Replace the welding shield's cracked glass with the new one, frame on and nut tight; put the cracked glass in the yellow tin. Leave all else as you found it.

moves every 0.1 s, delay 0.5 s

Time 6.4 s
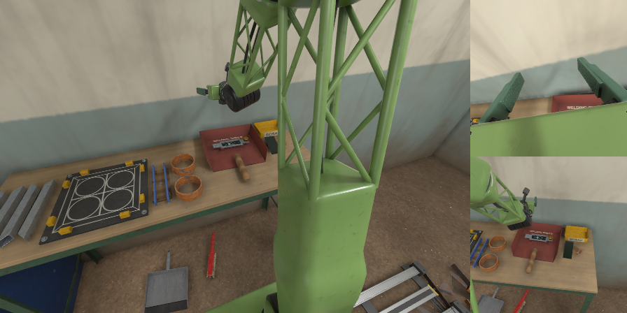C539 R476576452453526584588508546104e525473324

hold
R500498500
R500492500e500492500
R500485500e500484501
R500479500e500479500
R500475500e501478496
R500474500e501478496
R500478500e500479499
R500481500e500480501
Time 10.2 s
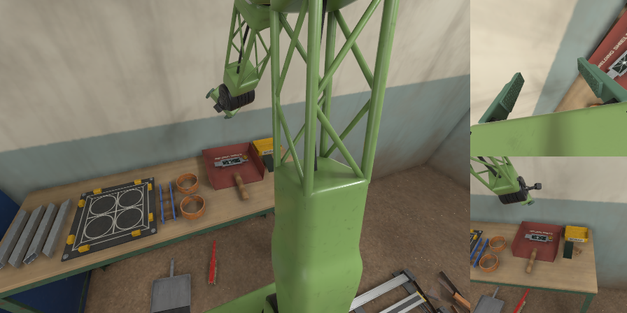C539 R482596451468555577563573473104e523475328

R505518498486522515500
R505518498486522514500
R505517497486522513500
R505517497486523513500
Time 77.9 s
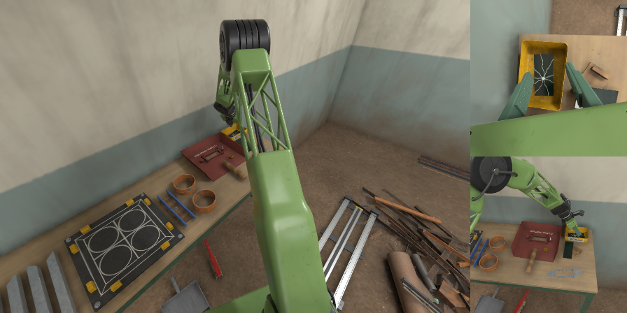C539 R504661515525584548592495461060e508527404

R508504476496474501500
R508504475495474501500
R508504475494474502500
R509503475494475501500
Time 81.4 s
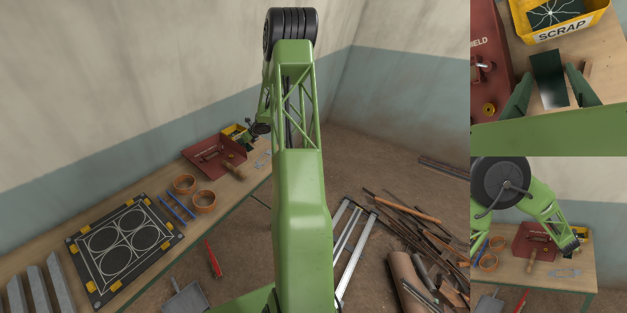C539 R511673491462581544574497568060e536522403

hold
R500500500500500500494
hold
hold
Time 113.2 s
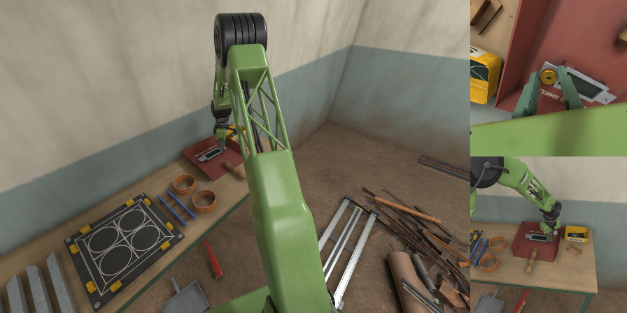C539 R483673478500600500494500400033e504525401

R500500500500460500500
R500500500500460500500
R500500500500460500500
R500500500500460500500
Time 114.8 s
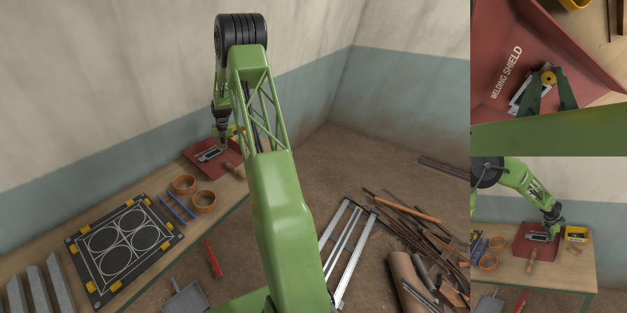C539 R483673478500600500600500509026e504525401

R500500500500517500500
R500500500500534500500
R500500500500540500500
R500500500500540500500
R500500500500540500500
R500500500500540500500
R500500500500540500500
R500500500500540500500
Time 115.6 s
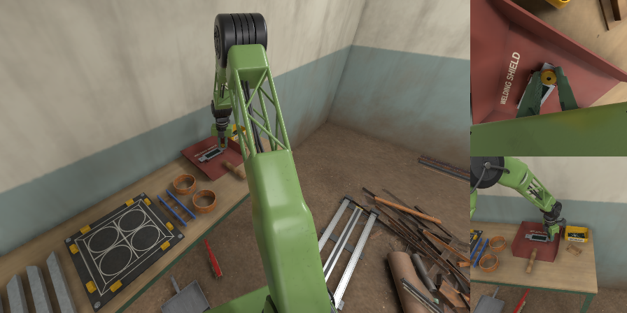C539 R483673478500600500599500484025e504525401

R500500500500540500500
R500500500500540500500
R500500500500541500500
R500500500500541500500
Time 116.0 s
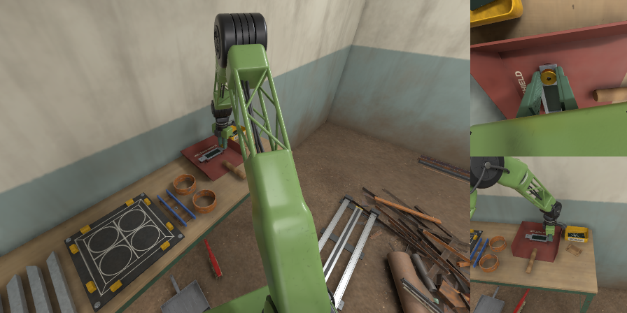C539 R483673478500600500572500431025e504525401

R500500500500540500500
R500500500500540500500
R500500500500540500500
R500500500500540500500
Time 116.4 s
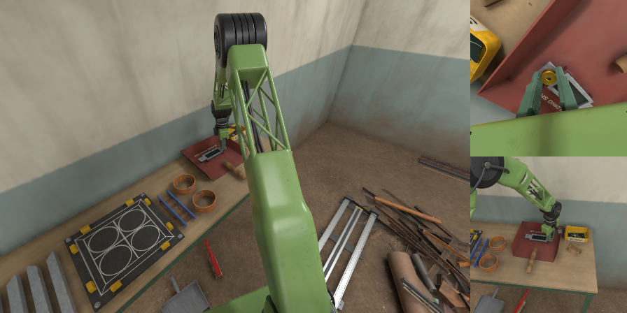C539 R483673478500600500527500404025e504525401

R500500500500540500500
R500500501500540500500
R500500501500540500500
R500500500500540500500
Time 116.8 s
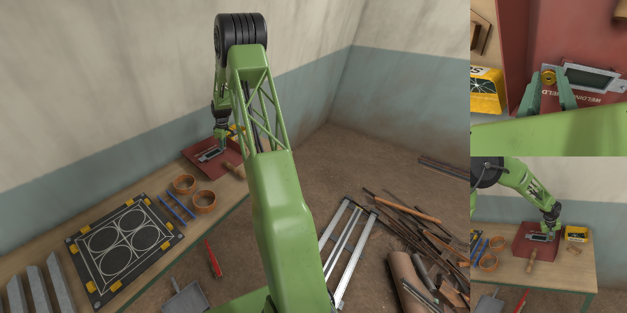C539 R483673478500600500460500409025e504525401

R500500500500540500500
R500500500500540500500
R500500500501540500500
R500500500500540500500
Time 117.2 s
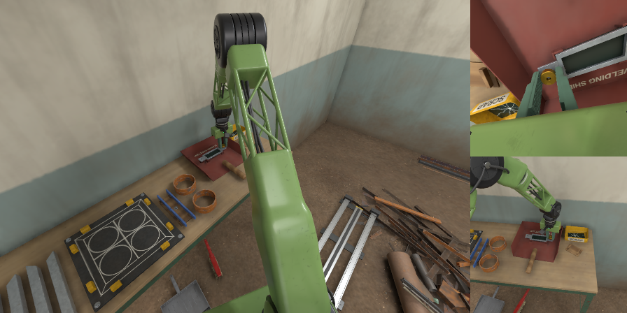C539 R483673478500600500415500448025e504525401

R500500500500540500500
R500500500500540500500
R500500500500540500500
R500500500500541500500
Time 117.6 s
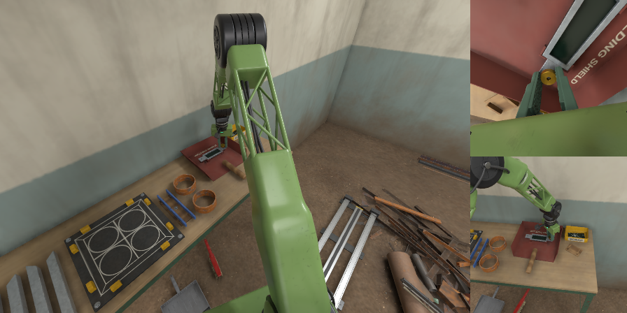C539 R483673478500600500400500506025e504525401

R500500500500541500500
R500500500500540500500
R500500500501540500500
R500500500501540500500
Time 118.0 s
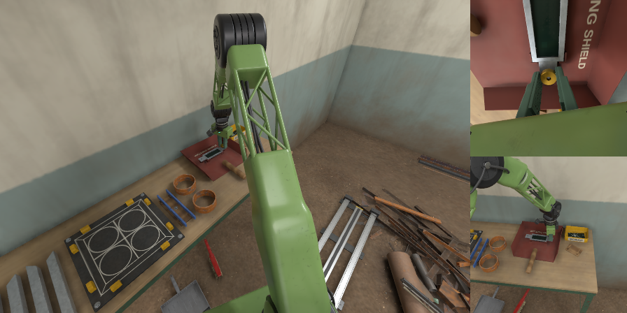C539 R483673478501600500417500556025e504525401

R500500500500540500500
R500500500500540500500
R500500500500540500500
R500500499500540500500
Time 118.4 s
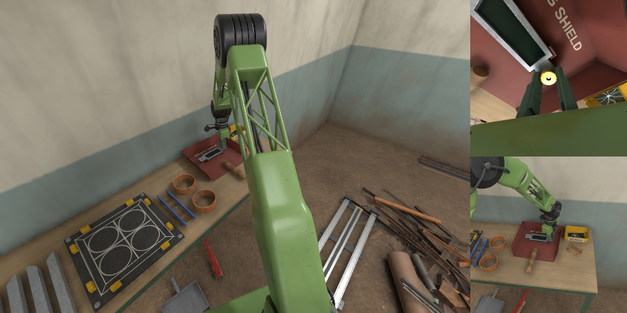C539 R483673478500600500471500596025e504526401

R500500500501540500500
R500500500501540500500
R500500500500537500510
R500500500500523500508
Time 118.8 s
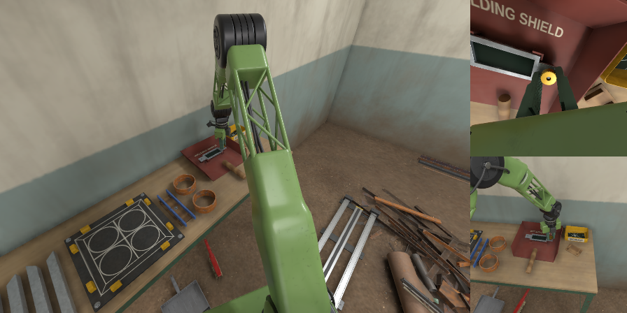C539 R483673478500600500531500595025e504525401

R500500500500509500500
hold
hold
hold
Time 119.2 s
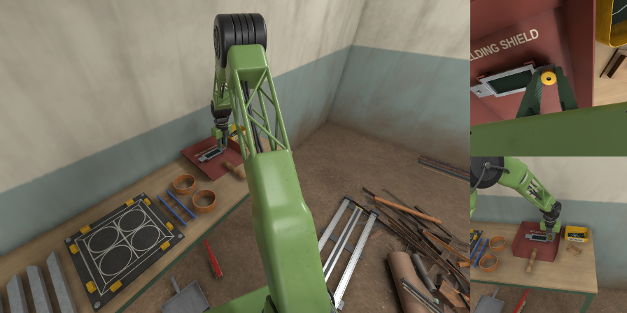C539 R483673478500600500580500560025e504525401

R500500500500483500500
R500500500500466500500
R500500500500460500500
R500500500500459500500
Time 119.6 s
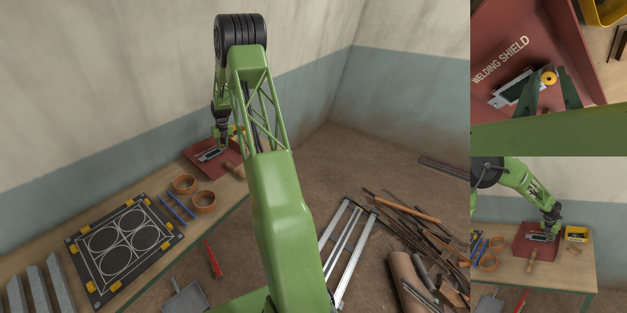C539 R483673478500600500591500542033e504525401

R500500500500460500500
R500500500500460500500
R500500500500460500500
R500500500500460500500
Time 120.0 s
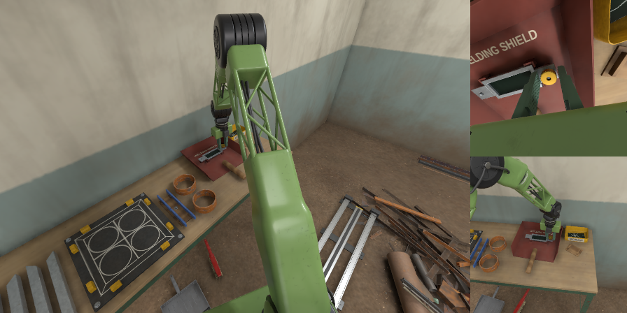C539 R483673478500600500573500569033e504525401

R500500500500460500500
R500500500500460500500
R500500500500460500500
R500500500500460500500
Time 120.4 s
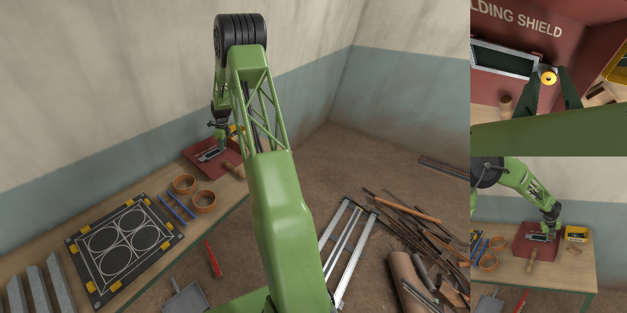C539 R483673478500600500527500596033e504525401

R500500500500460499500
R500500500500460499500
R500500500500460500500
R501500500499460500500
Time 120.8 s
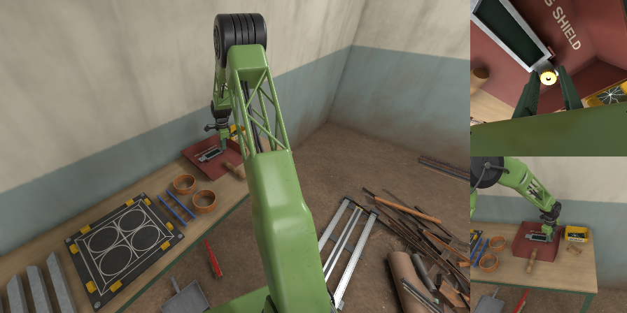C539 R483673478500600500460500592033e504525401

R500500500500460500500
R500500500500460500500
R500499500500460500500
R500500500500460500500
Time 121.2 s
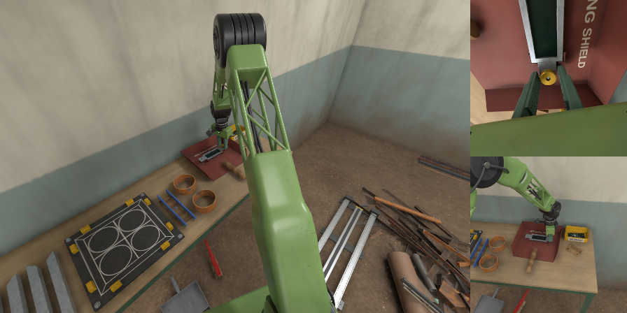C539 R483673478501600501415500553033e504525401

R500500500500460500500
R500500500500460499500
R500500500500460499500
R500500500500460500500
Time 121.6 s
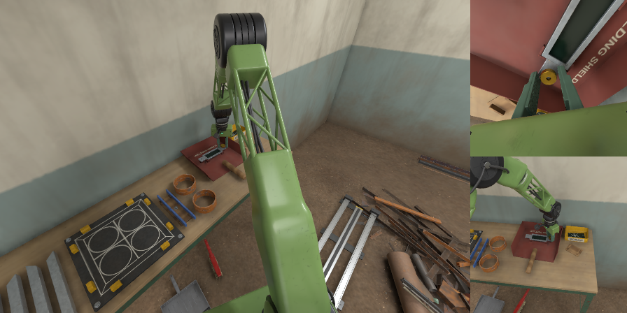C539 R483673478500600501400500495033e504525401

R500500500500460500500
R500500500500460500500
R500500500500459500500
R500500500500460500500
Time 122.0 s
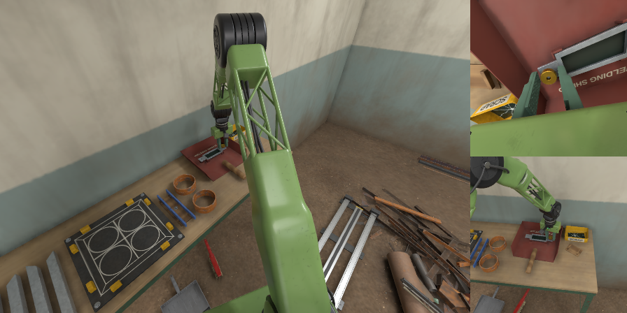C539 R483673478501600501421501438033e504525401

R500500500500460500500
R500500500500460499500
R500500500500460499500
R499500500500460500500
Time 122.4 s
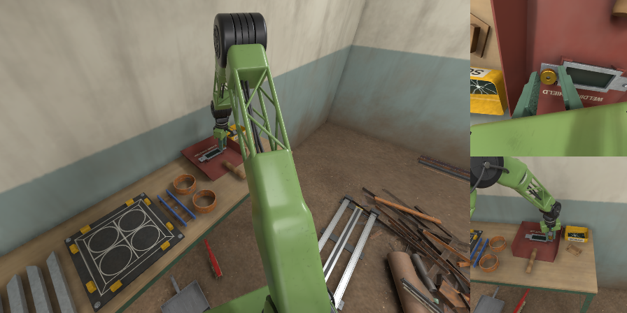C539 R483673478500600501471501404033e504525401

R500500500500460500500
R500500500500460500500
R500500500500460500500
R501500500500460500500
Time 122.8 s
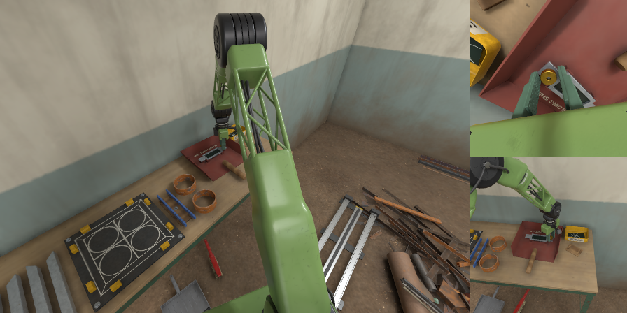C539 R483673478500600501531501405033e504525401

R500500500500460500500
R500500500500460499500
R500500500500463499500
R500500500500477500500
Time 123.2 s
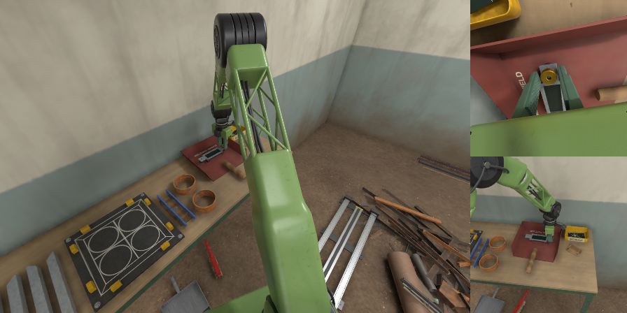C539 R483673478500600501580501440033e504525401

R500500500500492500500
hold
R500500500500500500489
hold
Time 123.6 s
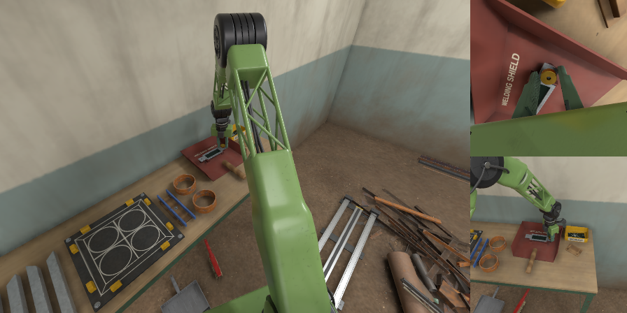C539 R483673478500600501600500495033e504525401

hold
hold
hold
R500500500500500500496
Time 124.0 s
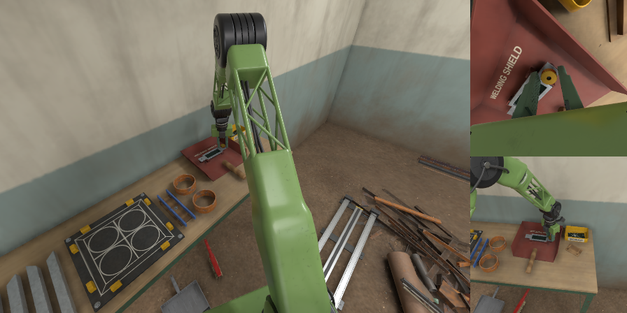C539 R483673478500600501600500509033e504525401

hold
hold
R500500500500517500500
R500500500500534500500
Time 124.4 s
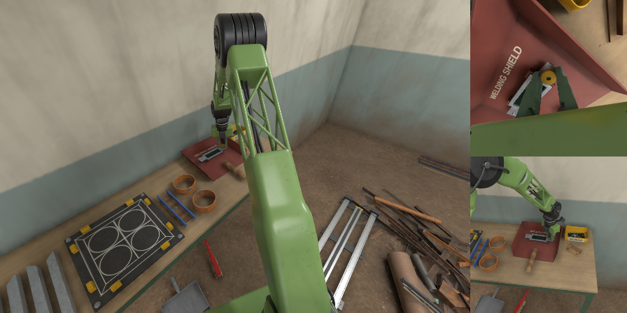C539 R483673478500600501600500509025e504525401

R499500500500540500500
R499500500500540501500
R500500500500540501500
R500500500500540500500
R500500500500540500500
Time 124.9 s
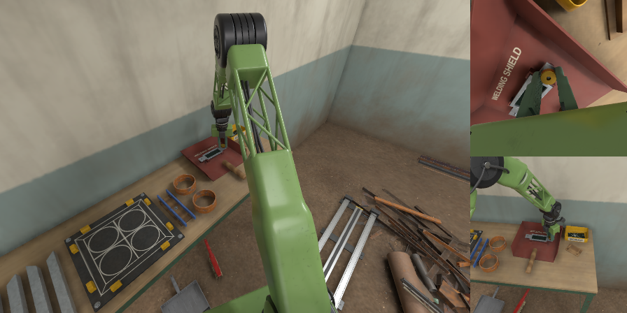C539 R483673478500600501600500506025e504525401

R500500500500540500500
R500500500500540500500
R500500500500540500500
R500500500500540500500
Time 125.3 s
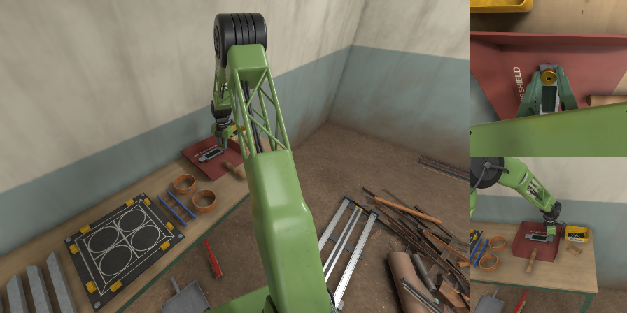C539 R483673478500600500586500449025e504525401

R500500500500540500500
R500500500501540500500
R500500500501540500500
R500500500500540500500
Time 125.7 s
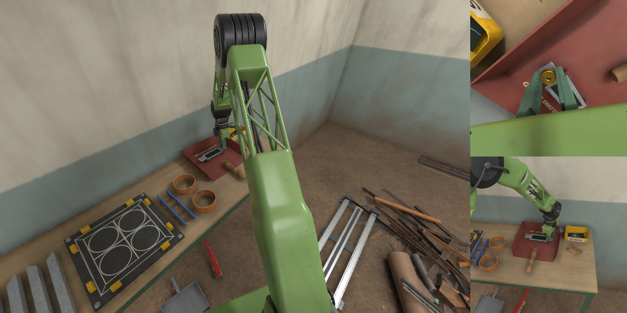C539 R483673478500600500541500409025e504525401

R500500500500540500500
R500500500500540500500
R500500500500540500500
R500500500501540500500
